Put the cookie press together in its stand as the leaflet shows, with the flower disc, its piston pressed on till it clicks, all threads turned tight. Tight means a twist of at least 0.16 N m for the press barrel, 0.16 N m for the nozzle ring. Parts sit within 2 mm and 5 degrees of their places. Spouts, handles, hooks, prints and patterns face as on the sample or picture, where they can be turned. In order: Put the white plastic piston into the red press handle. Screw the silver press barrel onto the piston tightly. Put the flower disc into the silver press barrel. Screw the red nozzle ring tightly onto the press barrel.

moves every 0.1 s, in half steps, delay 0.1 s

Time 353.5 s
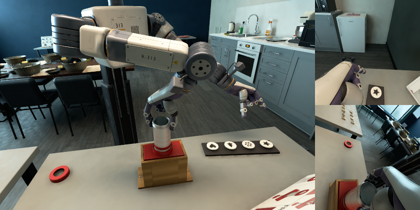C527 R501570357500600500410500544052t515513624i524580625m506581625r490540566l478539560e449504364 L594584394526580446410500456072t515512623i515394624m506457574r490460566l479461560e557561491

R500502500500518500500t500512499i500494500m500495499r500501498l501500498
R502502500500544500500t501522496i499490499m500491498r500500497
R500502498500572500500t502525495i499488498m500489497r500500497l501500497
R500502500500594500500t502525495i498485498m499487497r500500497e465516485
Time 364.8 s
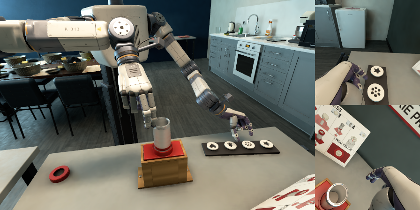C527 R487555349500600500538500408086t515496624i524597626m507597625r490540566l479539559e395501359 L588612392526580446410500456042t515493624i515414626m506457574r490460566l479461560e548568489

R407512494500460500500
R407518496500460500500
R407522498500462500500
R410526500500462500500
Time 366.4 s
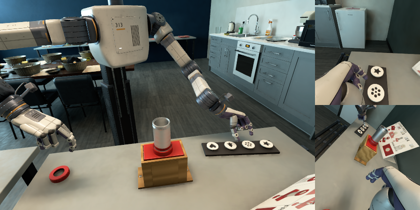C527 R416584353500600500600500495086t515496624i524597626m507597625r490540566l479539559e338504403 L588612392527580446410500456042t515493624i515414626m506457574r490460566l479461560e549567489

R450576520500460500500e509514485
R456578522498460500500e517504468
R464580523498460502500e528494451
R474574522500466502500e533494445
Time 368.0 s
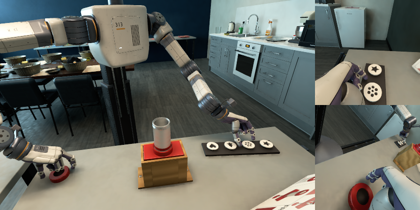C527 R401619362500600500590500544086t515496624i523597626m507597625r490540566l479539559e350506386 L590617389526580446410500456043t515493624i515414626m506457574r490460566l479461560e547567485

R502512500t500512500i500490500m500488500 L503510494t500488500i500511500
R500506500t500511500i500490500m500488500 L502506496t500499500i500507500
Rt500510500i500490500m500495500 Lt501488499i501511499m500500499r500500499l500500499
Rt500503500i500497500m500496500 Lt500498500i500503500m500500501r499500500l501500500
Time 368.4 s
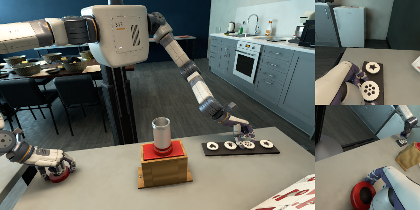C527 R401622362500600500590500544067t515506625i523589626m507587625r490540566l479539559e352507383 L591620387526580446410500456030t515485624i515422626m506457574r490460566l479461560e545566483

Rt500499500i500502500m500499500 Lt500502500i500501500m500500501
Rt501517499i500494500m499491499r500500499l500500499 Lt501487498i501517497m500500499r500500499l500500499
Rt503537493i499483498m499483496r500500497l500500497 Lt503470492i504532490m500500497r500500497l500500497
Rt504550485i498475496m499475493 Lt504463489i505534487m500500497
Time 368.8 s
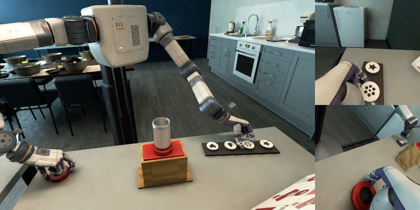C527 R401622362500600500590500544063t515508625i524586626m506585625r490540566l479539559e352507383 L591620387526580446410500456028t515484624i515426625m506457574r490460566l479461559e545566483

Rt503547487i498477497r500500497l501500497 Lt499504501i499491501m500500501r500500502l500500501
Rt503543488i498477497m500475494r500500497l501501498 Lt497510502i497485502r500500502
Rt502538490i498480497m501478495l501501498 Lt496513502i494483502m500500502
Rt501530494i498484498m501483497r500500497l500500498 Lt496512502i497493501r500500501
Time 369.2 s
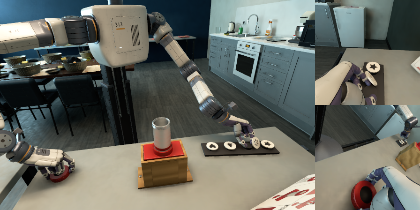C527 R401622362500600500590500544059t515510625i524585626m505585625r490540562l479540556e352507383 L591619387527579445410500456015t517473623i517430625m506457573r490460565l478461559e546566483

Rt500522497i499489499m501487498l500500498 Li500501500
Rt500516499i499492500m500490499r500501497l500500498 Lt500499500
R504488504500496500500t500510499i499495500m500493499l500501498 L492488499500502500500t501497500i501503500
R513466507500490500500t501508500i499497500m500494500 L479468494500504500500t501496499
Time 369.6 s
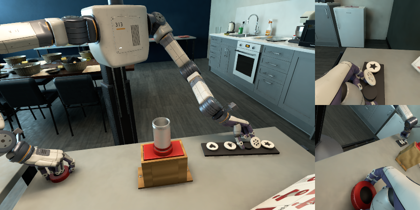C527 R401622362500600500590500544061t514509624i524585625m506584625r490540559l479540553e352507383 L591620387526580446410500456029t514484625i515424625m506457574r490460566l478461559e545566483

R523448510500482500500t501510500i499496500r499501499l500501499 L463446489500510500500
R529438514500472500500t501517499i499493500m500491499r499502499 L444432485500516500500
R533436515500464500500t501527496i499489499m500487497 L430424482500520500500e511496511
R533438515500462500500t502536493i498484498m500482496 L424422478500522500500e510494503
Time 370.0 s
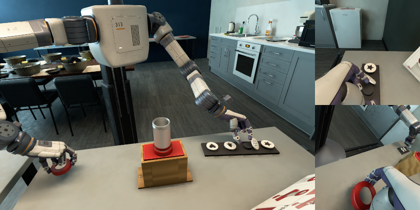C527 R405613364500600500584500555061t515508624i524585626m506584626r490542557l478541552e349506387 L583609385523580444407500462024t515480624i515425625m506457574r490460566l478461559e547567485

R536438517500460500500t502534493 L422422477500524500500e508492497
R538440517500460500500t502531495i498486499m500484497 L420426477500524502500e503492490
R538440517500462500500t501527496i498488499m501486497r500501499 L420426477500524502500e501492484
R540440517500462500500t501522498i499490500m501488498 L420428475500524502500e498492476
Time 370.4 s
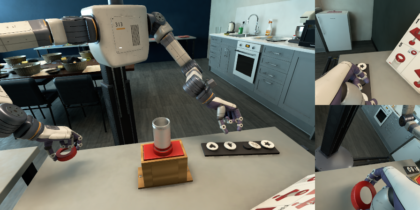C527 R412600367500600499565500576060t515509624i524584625m506584625r490543557l478541551e348505388 L566593381513580441402500478024t515480624i515425625m506457574r490460566l478461559e548565485

R540440519502460500500t501517498i499492499m501490498 L416430475500524500500e496488472
R540442517502460500500t500514499i499494500m500492499 L416432475500522500500e493486466
R542442516500462500500t500514499 L416432475500522500500e489486463
R542442516500462500500t501516499i498493500m500491499 L416434475500524502500e486484459
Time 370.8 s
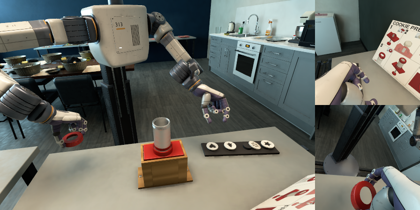C527 R421587371501600500540500591061t515508624i524585625m506584625r490543556l478541551e351505384 L548578376503580440400499495024t515480624i515425625m506457574r490460566l478461559e547563479

R542442518500462500500t501522498i498490500m501489498 L411436474500524502500e484482455
R542444516502462502500t501525497i498489499m501487497 L411442474500522500500e480482454
R546444516502462502500t501526497i499488499e545500462 L409446472500524500500e474480452
R547444514500462500500e549498462 L405450472500524502500e470480452
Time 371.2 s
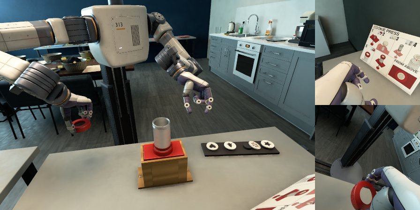C527 R429575375500600500514500599061t515509624i524585626m506584625r490543556l478541551e358504378 L530565370492580440401499511024t515480624i515425625m506457574r490460566l478461559e544559470

R545450514500462500500t501525497 L405466472500524502500e470482456
R547450510500462500500t501524497i498489499 L403490472500524500500e486472459
R545460508502468500500i498490499m500488498 L422516477500520500500e506466471
R539470505500476500500t501523497 L452534484498516502500e513478491
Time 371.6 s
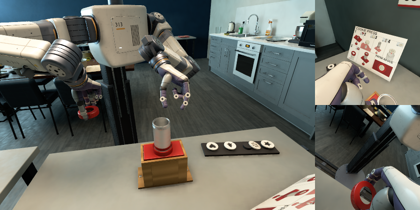C527 R439563377500600500486500599060t515508624i524584625m507584625r490543556l478541551e369503369 L509558365482580443404499529024t515480624i515425625m506457574r490460566l478461559e538554460

R524482502500484500500 L477534492500510502500
R510494501t501522498 L492518499
Ri498491500m500489498 L498504500500502500500
L500500500
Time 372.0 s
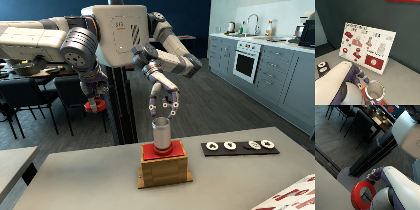C527 R445559378500600500473500596060t515508624i524584625m506584625r490543556l478541551e376502365 L502564363477580444407498536024t515480624i515426625m506457574r490460566l478461559e539552459

hold
Rt501524497i499489499m501488498
Rt502525497m501487498
Rt502526496i498488499 L502500502
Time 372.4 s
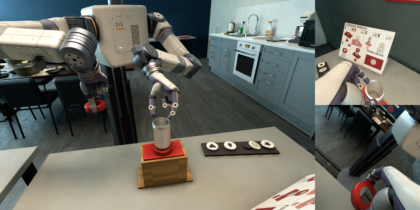C527 R444559378500600500473500596061t515509624i524584626m506584625r490543556l478541551e376502366 L502564362477580444407498536024t515480624i515426625m506457574r490460566l478461559e540552459

Rt501525497i498489499
Rt501524497 L502500500
hold
Rt501522498i498490500m500488498
L502498502500502500500t500507501i500494500
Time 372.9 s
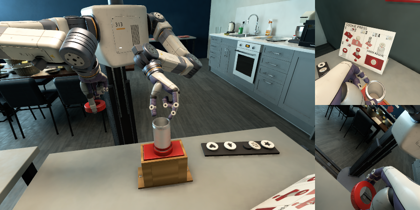C527 R444559378500600500473500596060t515509624i524584625m506584625r490543556l478541551e376502366 L502564363477580444407498536024t515480624i515426625m506457574r490460566l478461559e540552460

L515488507504508498500t500512501i500488500
Rt501524497i499489499 L533478515508514495500t500511500
Rt502527496i499488499m501486497 L560476521511522493500
Rt502528496i498487499 L581484527515528493500e572468540
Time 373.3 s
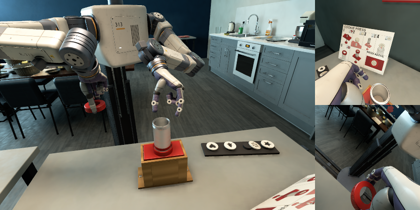C527 R444559378500600500473500596060t515509624i524584626m506584625r490543556l478541551e376502366 L507561365475582449410499543041t515491625i515414626m506457574r490460566l478461559e543551461

Rt501527496i498488499 L595496526517532490500
Rt501526496 L597508526517532488500
Rt501525497i498489499m500487497 L596516524517532486500
L594522522517532486500
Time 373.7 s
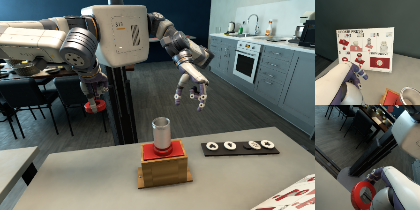C527 R445559378500600500473500596060t515509624i524584626m506584625r490543556l478541551e376502366 L529562372472591468423499564042t515493624i515414625m506457574r490460566l478461559e561543474

Rt501523497 L594526520515532487500
Ri498490499m501488498 L594532520513532485500e540474545
Rt501522497 L592536520513532483500
Rt501522498m501489498 L590538518513532483500
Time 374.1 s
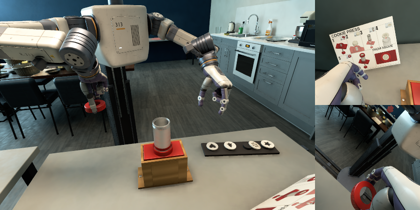C527 R444559378500600500473500596060t515508624i523584625m506584625r490543556l478541551e376502366 L546567376476595482438499578042t515493624i515414625m506457574r490460566l478461559e568539481

L588542519511532483500
Rt501521498i499491500 L588544519508532481500
L584546517508532481500
Rt501523498 L584550517508532479500
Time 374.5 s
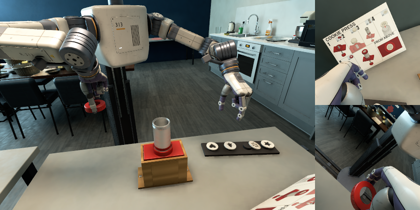C527 R444559378500600500473500596061t515508624i524584626m507584625r490543556l478541551e376502366 L565576380485599494458499591042t515493624i515414625m506457574r490460566l478461559e572536487

Rt502524497i498489499m500488498 L580556517506534479500
Rt502525497 L578562517504534480500
Rt502526497m500487498 L574568516502532480500
Rt501525497 L567570514502532478500
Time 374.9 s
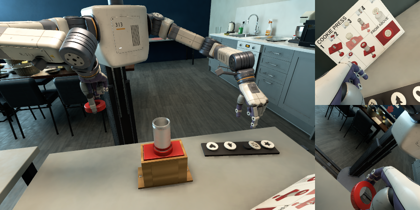C527 R444559378500600500473500596060t515508624i524584626m506584625r490543556l478541551e376502366 L583588384499600500480500598042t515493624i515414625m506457574r490460566l478461559e573536489

L557576511502532478500e491512491
L547578508500530480500e487516487
L531568505499524484500
Rt501524497m501488497 L518552504499518488500
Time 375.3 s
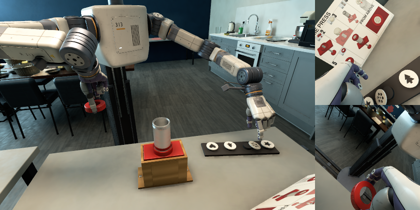C527 R444559378500600500473500596060t515509624i524584626m506584625r490543556l478541551e376502366 L594604386513599500502500600042t515493624i515414626m506457574r490460566l478461559e571539488

L508526501
hold
L500498500500500498500
hold
